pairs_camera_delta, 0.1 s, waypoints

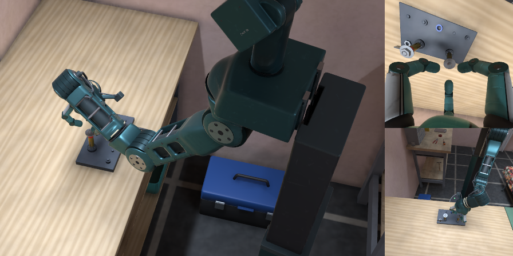R -302 -8 1725, -6 65 75, -42 67 -61, 38, tips 0 -28 136, 24 14 136, -24 14 136. Base. Camera 1432, 5 -66 -75

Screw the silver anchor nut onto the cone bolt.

position x=+31 y=-30 z=+22 rotation rx=+0.0 ry=-0.1 rz=+0.0 grip=+35 thumb thumb_x=+0 thumb_y=-19 thumb_z=+15 index index_x=+16 index_y=+9 index_z=+15 middle middle_x=-16 middle_y=+9 middle_z=+15 | base forward=+0 left=+0 turn_left=+0.0
